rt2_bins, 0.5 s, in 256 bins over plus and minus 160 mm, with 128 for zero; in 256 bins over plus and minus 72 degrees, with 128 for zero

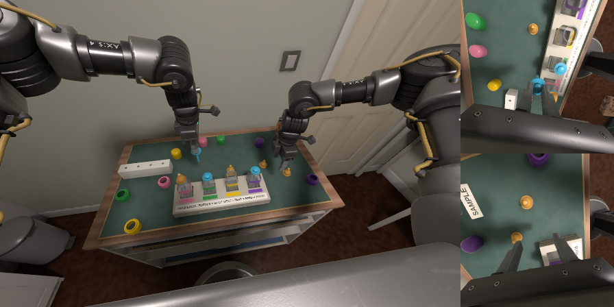R 502 -271 130, 0 0 -100, -100 0 0, 61. L 526 59 240, 0 0 -100, -100 1 0, 18. Base. Camera 128 -11 637, 66 -9 -75, -14 -99 0

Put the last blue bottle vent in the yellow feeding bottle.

0 137 79 96 128 127 127 113 88 49 141 128 128 128 227 128 128 128
